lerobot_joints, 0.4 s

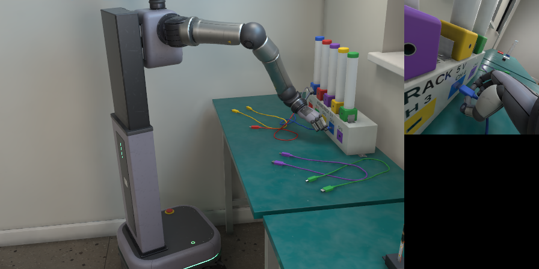R joints 96 54 28 84 39 64 0, 486 -489 37, 47 -28 -84, -24 -95 18, 7, tips 14 25 91, 15 51 92, 5 37 55, -9 35 50. Torso joints 814. Base. Camera -521 -1649 653, 37 85 -38, 90 -42 -5
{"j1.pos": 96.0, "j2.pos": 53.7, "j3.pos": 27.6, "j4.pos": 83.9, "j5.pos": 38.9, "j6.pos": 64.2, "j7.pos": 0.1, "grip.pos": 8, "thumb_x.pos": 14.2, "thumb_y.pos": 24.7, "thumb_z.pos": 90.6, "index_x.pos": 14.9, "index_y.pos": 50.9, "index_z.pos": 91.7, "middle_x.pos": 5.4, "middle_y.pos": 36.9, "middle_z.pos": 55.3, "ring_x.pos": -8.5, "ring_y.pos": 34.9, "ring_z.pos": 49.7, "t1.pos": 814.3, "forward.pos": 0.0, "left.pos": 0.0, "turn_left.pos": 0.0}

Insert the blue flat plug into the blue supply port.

{"j1.pos": 95.6, "j2.pos": 53.2, "j3.pos": 27.8, "j4.pos": 82.9, "j5.pos": 39.3, "j6.pos": 63.6, "j7.pos": -0.3, "grip.pos": 0, "thumb_x.pos": 14.7, "thumb_y.pos": 28.5, "thumb_z.pos": 89.1, "index_x.pos": 15.9, "index_y.pos": 46.9, "index_z.pos": 89.6, "middle_x.pos": 5.4, "middle_y.pos": 37.9, "middle_z.pos": 55.3, "ring_x.pos": -8.5, "ring_y.pos": 34.9, "ring_z.pos": 50.2, "t1.pos": 814.3, "forward.pos": 0.0, "left.pos": 0.0, "turn_left.pos": 0.0}
